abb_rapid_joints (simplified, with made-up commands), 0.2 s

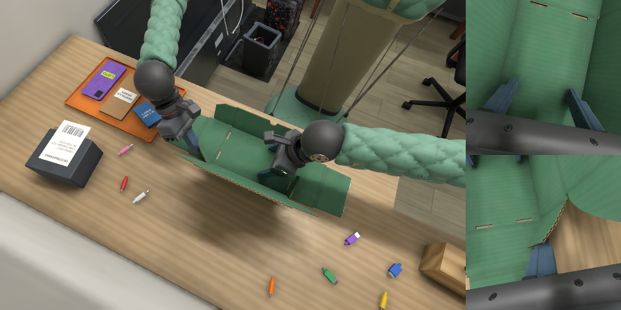R joints 34 42 -37 100 76 -78 -66, 781 -216 37, 12 56 -82, 97 12 22, 0. L joints 77 34 -100 107 77 -53 -8, 700 -34 18, 6 -41 -91, -99 -13 0, 76. Torso joints 739. Base. Camera 1015 0 677, -38 -17 -91, -52 85 6
T_ROB_R: MoveAbsJ [34.3,41.8,-36.6,100.3,76.3,-77.6,-65.9], v10, fine, tool0;
T_ROB_R: g_MoveTo 0.0;
T_ROB_L: MoveAbsJ [76.9,33.7,-100.0,106.5,77.3,-52.6,-8.1], v10, fine, tool0;
T_ROB_L: g_MoveTo 76.4;
Set_torso [738.8];
Set_base [0.0,0.0,0.0];

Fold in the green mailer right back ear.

T_ROB_R: MoveAbsJ [35.7,42.1,-39.7,106.0,69.0,-80.2,-58.1], v150, fine, tool0;
T_ROB_R: g_MoveTo 0.4;
T_ROB_L: MoveAbsJ [76.4,33.4,-100.4,106.0,76.5,-52.2,-8.0], v30, fine, tool0;
Set_torso [738.0];
